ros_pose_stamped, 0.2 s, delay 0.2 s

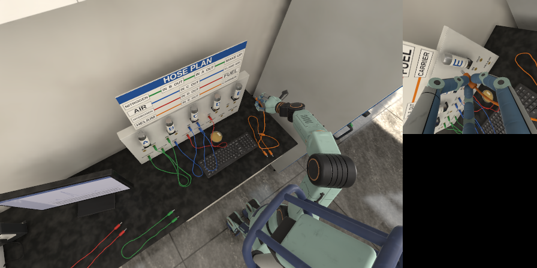R 541 -259 379, 82 -4 -57, -57 5 -82, 8, tips 0 -10 142, 12 4 144, -13 5 144. Base. Camera 166 381 1216, 39 -25 -89, -53 -85 1
pose: {position: {x: 0.5408, y: -0.2587, z: 0.3795}, orientation: {x: -0.606, y: 0.648, z: -0.332, w: 0.322}}
gripper: {position: 0.0084}
thumb: {thumb_x: 0.0000, thumb_y: -0.0099, thumb_z: 0.1423}
index: {index_x: 0.0119, index_y: 0.0041, index_z: 0.1439}
middle: {middle_x: -0.0133, middle_y: 0.0048, middle_z: 0.1439}
base: {forward: 0.0000, left: 0.0000, turn_left: 0.000}

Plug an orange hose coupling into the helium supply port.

pose: {position: {x: 0.5591, y: -0.2568, z: 0.2778}, orientation: {x: -0.617, y: 0.663, z: -0.307, w: 0.291}}
gripper: {position: 0.0002}
thumb: {thumb_x: 0.0000, thumb_y: -0.0090, thumb_z: 0.1419}
index: {index_x: -0.0021, index_y: 0.0032, index_z: 0.1369}
middle: {middle_x: 0.0007, middle_y: 0.0038, middle_z: 0.1379}
base: {forward: 0.0001, left: 0.0000, turn_left: 0.000}
